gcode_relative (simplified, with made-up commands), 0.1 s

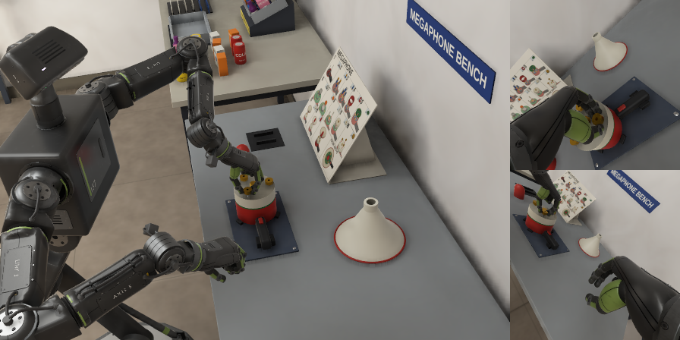R 448 -223 203, 14 15 -98, 70 68 21, 19, tips 15 30 124, 24 64 125, 6 64 125, -10 40 66, -21 39 59. L 441 167 129, -1 -1 -100, -98 -19 1, 16, tips 14 -30 124, 24 -61 125, 5 -60 125, -10 -43 56, -22 -41 51. Base. Camera 683 -1133 1163, -13 80 -59, 99 10 -8

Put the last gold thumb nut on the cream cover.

T1 G91 G1 X0.0 Y0.0 Z0.0 A0.0 B0.0 C0.0 S19.7
T2 G91 G1 X-0.5 Y-0.6 Z-2.5 A0.0 B0.0 C0.0 S1.1
